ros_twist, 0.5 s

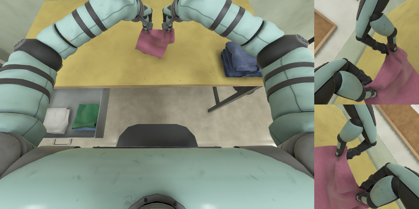R 607 -46 979, 18 0 -98, 91 39 16, 0, tips 14 29 104, 18 41 105, 3 42 106. L 608 43 978, 17 0 -99, -91 39 -15, 3, tips 12 -29 106, 18 -45 106, 2 -44 105. Base. Head 0 63. Camera 127 0 1322, 32 0 -95, 0 -100 0

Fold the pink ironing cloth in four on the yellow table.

right_twist: {linear: {x: 0.001, y: 0.000, z: -0.001}, angular: {x: 0.00, y: 0.00, z: 0.00}}
right_gripper: {position: 0.000}
right_thumb: {thumb_x: 0.000, thumb_y: 0.000, thumb_z: 0.000}
right_index: {index_x: 0.000, index_y: 0.000, index_z: 0.000}
right_middle: {middle_x: 0.000, middle_y: 0.000, middle_z: 0.000}
left_twist: {linear: {x: 0.001, y: 0.000, z: -0.001}, angular: {x: 0.00, y: 0.00, z: 0.00}}
left_gripper: {position: 0.000}
left_thumb: {thumb_x: 0.000, thumb_y: 0.000, thumb_z: 0.000}
left_index: {index_x: 0.000, index_y: 0.000, index_z: 0.000}
left_middle: {middle_x: 0.000, middle_y: 0.000, middle_z: 0.000}
cmd_vel: {linear: {x: 0.000, y: 0.000}, angular: {z: 0.000}}
head: {pan: 0.00, tilt: 0.00}
